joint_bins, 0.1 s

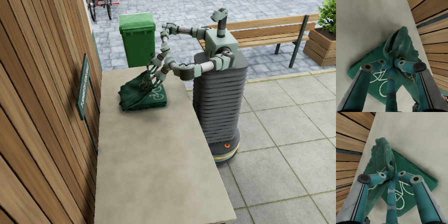R joints 97 28 -106 113 -156 90 67, 587 -97 997, 63 0 -78, -78 0 -63, 5, tips 0 -13 145, 7 4 143, -9 4 143. L joints 98 31 -107 114 -156 89 67, 586 118 998, 63 0 -78, 78 1 63, 2, tips 0 13 145, 7 -5 143, -3 -5 142. Torso joints 393. Base. Camera 682 1731 2117, -10 -75 -65, -99 16 -4

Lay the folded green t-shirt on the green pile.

126 128 127 130 128 129 129 30 128 128 128 128 128 128 128 128 128 127 128 127 130 128 128 129 33 128 128 128 128 128 128 128 128 128 128 128 128 128
